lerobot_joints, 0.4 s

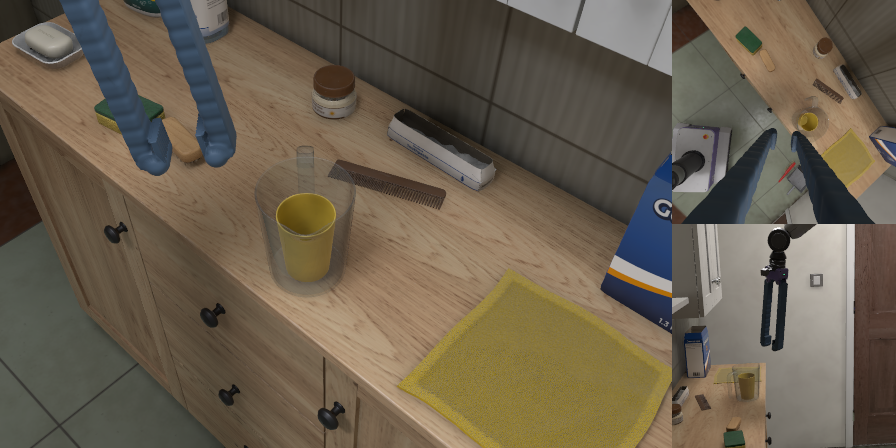R joints 52 30 93 -7 50 -48, 463 -627 260, 0 -16 -99, 0 -99 16, 36. Torso joints 197. Camera -92 -752 744, 67 -4 -74, -5 -100 1
{"j1.pos": 52.4, "j2.pos": 30.3, "j3.pos": 92.9, "j4.pos": -7.4, "j5.pos": 50.0, "j6.pos": -47.9, "grip.pos": 19, "t1.pos": 197.1}

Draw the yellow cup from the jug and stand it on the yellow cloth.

{"j1.pos": 52.1, "j2.pos": 35.6, "j3.pos": 90.2, "j4.pos": -15.8, "j5.pos": 41.2, "j6.pos": -41.3, "grip.pos": 7, "t1.pos": 197.1}
